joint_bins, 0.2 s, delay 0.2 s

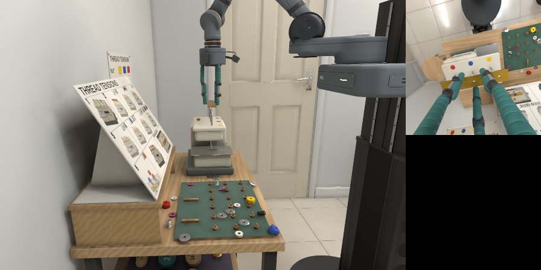R joints 27 -3 29 117 -9 39 -65, 501 -206 268, 1 1 -100, -50 87 0, 46. Torso joints 866. Base. Camera 561 832 413, -2 -96 -26, -100 2 -2

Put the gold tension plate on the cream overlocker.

128 128 129 128 128 127 128 71 128 128 128 128
